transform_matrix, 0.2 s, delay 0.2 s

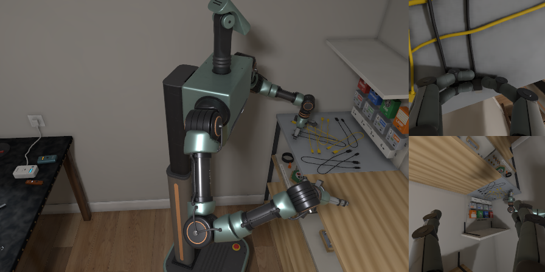R 476 -177 311, 30 76 -58, -93 36 0, 126, tips 0 -75 146, 12 74 147, -12 74 147. L 347 545 -1, -10 2 -99, -14 -99 -1, 12, tips 0 16 129, 12 -12 129, -12 -14 131. Base. Camera 361 -999 1096, -28 75 -60, 94 35 0
right matrix: -0.206 -0.933 0.296 0.476 -0.538 0.360 0.762 -0.177 -0.817 -0.002 -0.576 0.311; gripper: 0.126; thumb: 0.000 -0.075 0.146; index: 0.012 0.074 0.147; middle: -0.012 0.074 0.147
left matrix: 0.985 -0.143 -0.100 0.347 -0.141 -0.990 0.021 0.545 -0.102 -0.007 -0.995 -0.001; gripper: 0.012; thumb: 0.000 0.016 0.129; index: 0.012 -0.012 0.129; middle: -0.012 -0.014 0.131
base: 0.000 0.000 0.000

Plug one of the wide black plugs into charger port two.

right matrix: -0.206 -0.933 0.296 0.476 -0.539 0.360 0.762 -0.177 -0.817 -0.003 -0.577 0.311
left matrix: 0.984 -0.143 -0.103 0.346 -0.142 -0.990 0.018 0.544 -0.105 -0.003 -0.994 -0.004; gripper: 0.000; thumb: 0.000 -0.004 0.116; index: 0.012 0.002 0.122; middle: -0.012 0.005 0.121
